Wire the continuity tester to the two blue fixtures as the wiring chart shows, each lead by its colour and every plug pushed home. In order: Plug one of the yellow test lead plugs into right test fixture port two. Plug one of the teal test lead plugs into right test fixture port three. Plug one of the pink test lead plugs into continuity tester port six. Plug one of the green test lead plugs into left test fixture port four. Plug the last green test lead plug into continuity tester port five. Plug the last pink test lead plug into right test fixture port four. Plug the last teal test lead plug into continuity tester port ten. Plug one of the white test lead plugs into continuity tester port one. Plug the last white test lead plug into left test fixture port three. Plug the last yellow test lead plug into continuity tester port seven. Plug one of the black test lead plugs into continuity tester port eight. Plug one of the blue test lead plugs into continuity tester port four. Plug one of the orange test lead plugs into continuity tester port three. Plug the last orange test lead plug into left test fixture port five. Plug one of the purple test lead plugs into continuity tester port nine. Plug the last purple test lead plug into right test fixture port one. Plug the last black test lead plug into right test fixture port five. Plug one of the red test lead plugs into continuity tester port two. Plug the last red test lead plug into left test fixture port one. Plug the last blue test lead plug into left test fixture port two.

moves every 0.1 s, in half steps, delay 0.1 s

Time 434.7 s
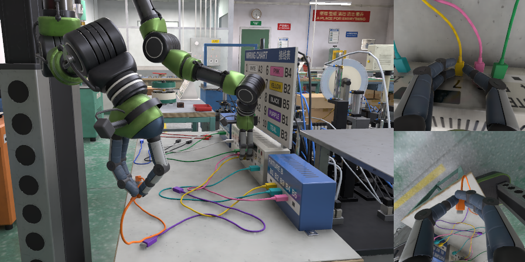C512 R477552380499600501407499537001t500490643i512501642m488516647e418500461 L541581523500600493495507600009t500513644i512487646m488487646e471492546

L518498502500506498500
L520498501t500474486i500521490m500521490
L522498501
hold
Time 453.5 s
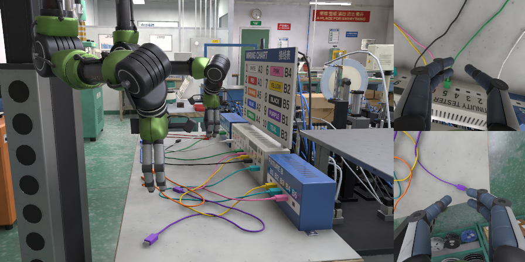C512 R481562413506600494498494400028t500477645i512521646m488522647e416500460 L511567547498599490473509596019t500519645i512482647m488482646e435500563

L391524648508438511500
L388528644510434513500
L384532641510430515500
L377534634510426517500
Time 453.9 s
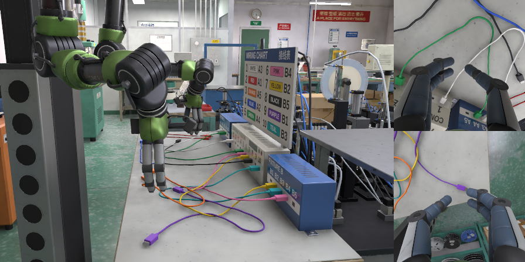C512 R481562413506600494498494400028t500477645i512521646m488522647e416500460 L492571574496600491439505579019t500519645i512482647m488482646e419498561

L370532631512422515500
L366530627514416510500
L368524627515412506500
L376520626516414498500
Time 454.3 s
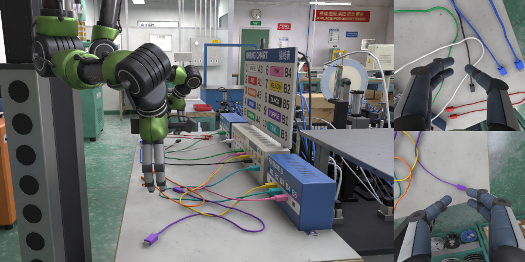C512 R481562413506600494498494400028t500477645i512521646m488522647e416500460 L475575593493599493414497552019t500519645i512482647m488482646e418498553

L389518620517424492500
L411524599517442490500
L433530572513460492500
L458526544509476495500
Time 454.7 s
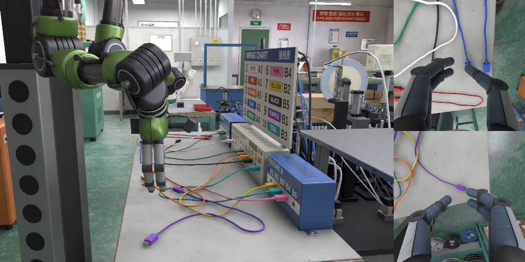C512 R481562413506600494498494400028t500477645i512521646m488522647e416500460 L457578611498600498401498511019t500519645i512482647m488482646e425498546

hold
hold
hold
hold
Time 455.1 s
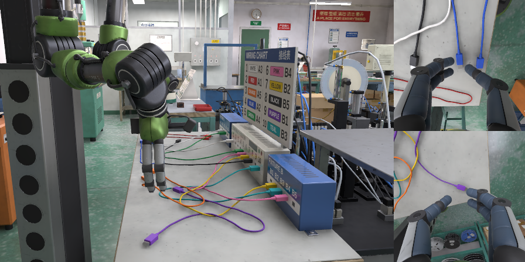C512 R481562413506600494498494400028t500477645i512521646m488522647e416500460 L452581617501600501400501501019t500519645i512482647m488482646e428498545

hold
L500510498498488502500t500504500i500496500m500496500
L502518498498476502500
L502526498496472501500m500497500
L502528498498474500500
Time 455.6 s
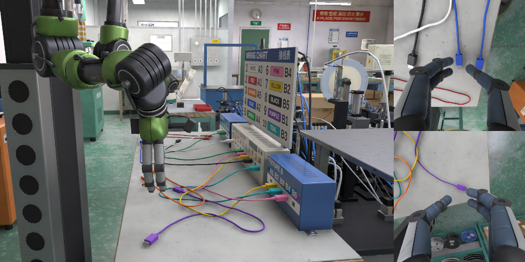C512 R481562413506600494498494400028t500477645i512521646m488522647e416500460 L452583616500600501400500496024t500521645i512480647m488480646e429498547

L500534498498482500500
L498538498
L498536500
L498528500
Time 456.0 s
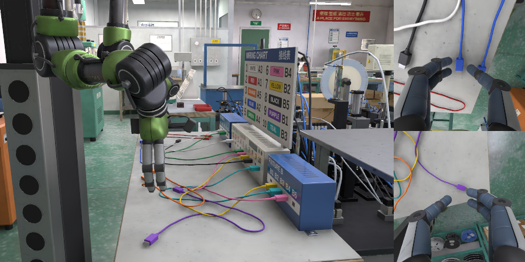C512 R481562413506600494498494400028t500477645i512521646m488522647e416500460 L452589616499600500401499484027t500523645i512478647m488479647e431499550

L500518500
hold
hold
hold
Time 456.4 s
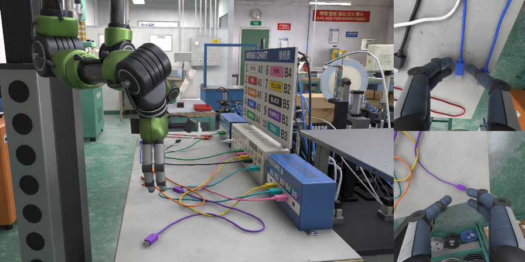C512 R481562413506600494498494400028t500477645i512521646m488522647e416500460 L452591616500600500401500484026t500523645i512479646m488479646e432499551

hold
L498502500t500496500i500504500m500504500
L498500500500498500500
Lt500496500i500504500m500504500
Lt500496500i500504500m500504500
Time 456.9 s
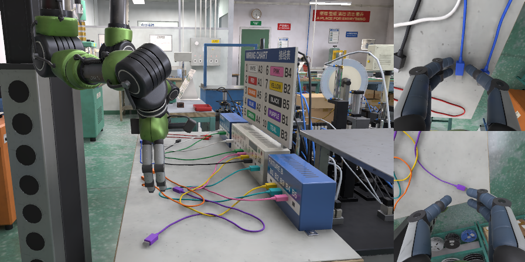C512 R481562413506600494498494400028t500477645i512521646m488522647e416500460 L452591616500600500401500483020t500520645i512482646m488482646e432499551

Lt500496500i500504500m500504500
L498502500t500496500i500504500m500504500
Lt500496500i500504500m500504500
L498500500t500500501i500499500m500499500
L500496500t500489496i500508497m500508497
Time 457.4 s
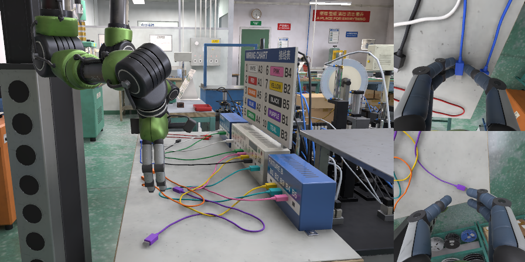C512 R481562413506600494498494400028t500477645i512521646m488522647e416500460 L452591616500600500402500483013t500516646i512485647m488485647e432499551

L500486500t500479489i500516493m500516493
L501460504t500472483i500523489m500523489
L503434506500502500500t500474485
L514406496496516503500i500524489m500524489
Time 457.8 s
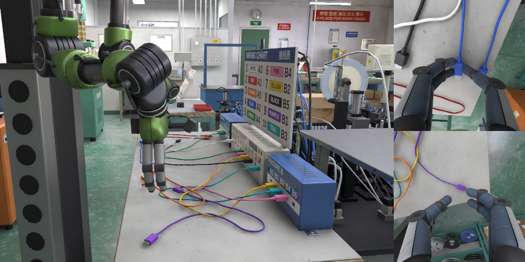C512 R481562413506600494498494400028t500477645i512521646m488522647e416500460 L453588617500600500401500483009t500512643i512485646m488486646e431499550

L532388482492536503500t500476487
L561392461490562503500
L587410442488582502500
L609430427488596500500
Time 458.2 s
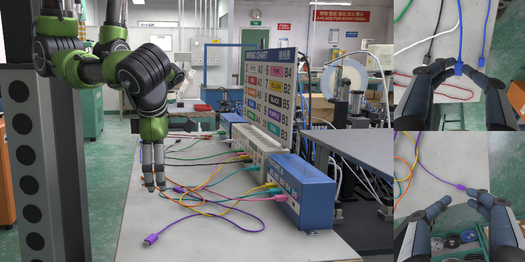C512 R481562413506600494498494400028t500477645i512521646m488522647e416500460 L461570612497600496401498510009t500512643i512486646m488486646e425498547

L624446415490600497500
L625458398489598493500
L622470385491596491500
L614484371491592491500
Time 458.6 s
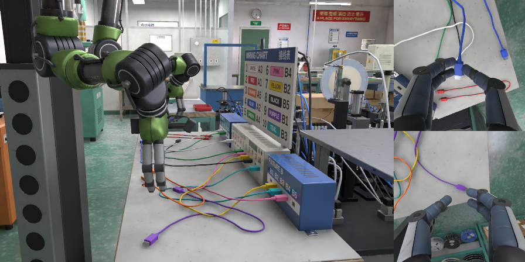C512 R481562413506600494498494400028t500477645i512521646m488522647e416500460 L478563600496600494416500554009t500512643i512486646m488486646e420498551

L609496366491588491500
L609508364492584489500
L613518368492580487500
L618528373494574487500
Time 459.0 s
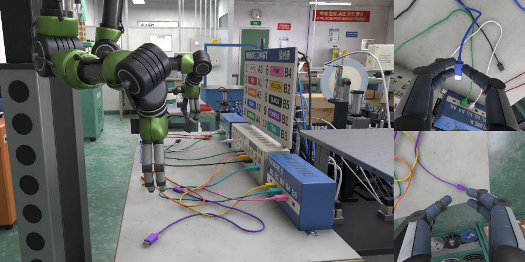C512 R481562413506600494498494400028t500477645i512521646m488522647e416500460 L496562579496600492451505587009t500512643i512486646m488486646e420498560

L621538379496568486500
L614548386496558488500
L605558393499546492500
L585560412497528494500
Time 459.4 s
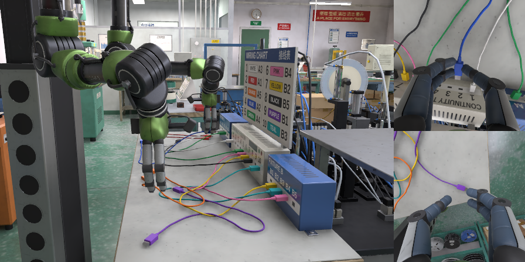C512 R481562413506600494498494400028t500477645i512521646m488522647e416500460 L516570558499600492488508599009t500512643i512486646m488486646e435500563

L565556433t500477488i500525488m500525488
L539538458497506496500
L519520479
hold
